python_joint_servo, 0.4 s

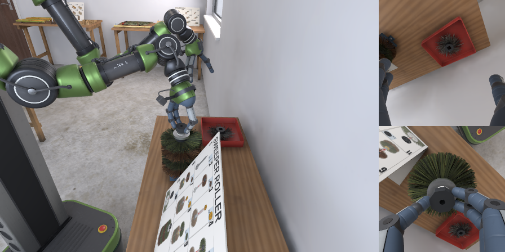R joints -43 41 64 -37 -90 -114, 592 169 212, -1 1 -100, -88 47 1, 31, tips 0 -24 145, 12 24 146, -12 23 146. L joints 30 17 112 -11 -85 -136, 560 480 273, 35 -13 -93, 34 94 0, 126, tips 0 84 140, 12 -83 141, -12 -83 141. Torso joints 703. Base. Camera 802 -397 601, -26 80 -54, 94 33 3
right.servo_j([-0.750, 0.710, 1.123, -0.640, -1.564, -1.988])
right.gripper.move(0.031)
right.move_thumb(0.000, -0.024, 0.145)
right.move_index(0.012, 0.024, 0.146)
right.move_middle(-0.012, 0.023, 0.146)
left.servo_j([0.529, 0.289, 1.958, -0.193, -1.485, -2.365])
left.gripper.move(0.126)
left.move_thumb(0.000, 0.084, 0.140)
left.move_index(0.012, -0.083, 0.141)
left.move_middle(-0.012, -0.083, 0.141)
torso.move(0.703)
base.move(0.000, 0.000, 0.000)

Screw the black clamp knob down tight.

right.servo_j([-0.751, 0.905, 0.758, -0.676, -1.885, -1.329])
right.gripper.move(0.016)
right.move_thumb(0.000, -0.018, 0.144)
right.move_index(0.012, 0.017, 0.145)
right.move_middle(-0.012, 0.018, 0.145)
left.servo_j([0.529, 0.290, 1.959, -0.194, -1.486, -2.365])
